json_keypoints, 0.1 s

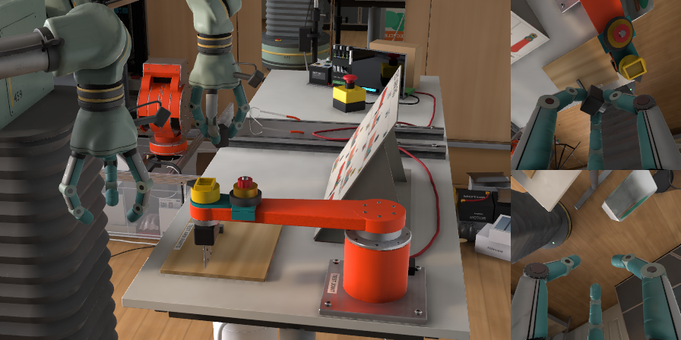R 387 -399 272, 0 0 -100, 24 -97 0, 54, tips 0 -35 147, 30 17 146, -31 17 146. L 477 -52 264, 0 2 -100, 0 -100 -2, 28, tips 0 21 146, 20 -11 146, -20 -12 146. Base. Camera 712 -1335 723, -12 92 -38, 99 13 -1
{"right": {"points": [386.6, -398.8, 391.8, 377.8, -363.2, 271.7, 395.3, -434.9, 271.8], "thumb": [0.0, -34.7, 146.6], "index": [30.3, 17.4, 146.4], "middle": [-30.5, 17.2, 146.3]}, "left": {"points": [477.2, -53.9, 384.4, 477.0, -76.1, 264.0, 477.1, -27.9, 264.8], "thumb": [0.0, 20.7, 145.9], "index": [19.7, -11.5, 146.1], "middle": [-19.6, -11.5, 146.0]}, "base": [0.0, 0.0, 0.000]}

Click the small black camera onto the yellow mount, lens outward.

{"right": {"points": [386.8, -398.9, 391.7, 377.9, -363.2, 271.6, 395.5, -435.0, 271.7], "thumb": [0.0, -35.2, 146.6], "index": [30.1, 17.4, 146.4], "middle": [-30.7, 17.2, 146.2]}, "left": {"points": [461.0, -89.0, 388.9, 456.2, -102.9, 268.6, 466.5, -71.2, 269.2], "thumb": [0.0, 14.9, 143.6], "index": [9.6, -6.3, 142.0], "middle": [-10.2, -6.4, 142.0]}}
